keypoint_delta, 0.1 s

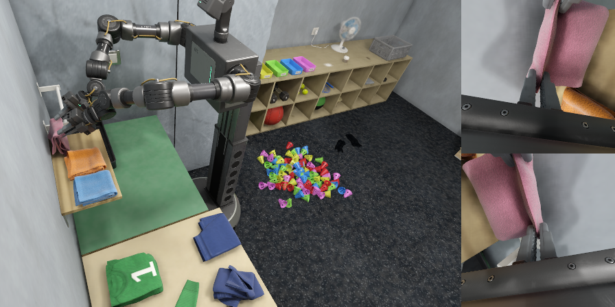R -623 877 1015, -68 52 -52, -46 -85 -25, 7. L -574 878 926, -81 52 -28, 46 85 25, 8. Base. Camera 2058, 10 69 72, 99 -15 0

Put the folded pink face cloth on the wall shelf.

R517505508498497498502504501 L516505508498497498502504500 B500500500
